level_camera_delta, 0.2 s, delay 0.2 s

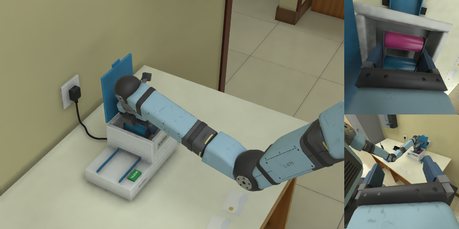R 637 681 1272, -96 7 -26, -26 -4 96, 94. L -74 1092 1282, 18 93 31, 86 0 -50, 77. Camera 1217, 1 64 77, 100 -1 0

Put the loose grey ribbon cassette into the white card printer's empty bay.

R500500500 L500520500500500500490
